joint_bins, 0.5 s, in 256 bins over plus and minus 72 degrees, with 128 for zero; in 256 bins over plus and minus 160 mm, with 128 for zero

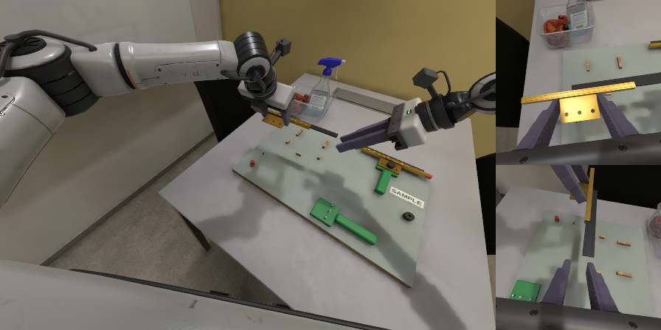R joints 92 61 -94 94 -64 55 -39, 548 -202 180, 27 58 -77, 90 -43 -1, 30. L joints 96 19 -94 85 -110 63 47, 626 -2 193, 52 -24 -82, -43 -90 -1, 69. Torso joints 309. Base. Camera 146 12 523, 63 10 -77, 16 -99 0

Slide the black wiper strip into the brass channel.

127 110 128 119 123 123 138 60 128 128 128 128 128 128 128 117 128 128 128 128
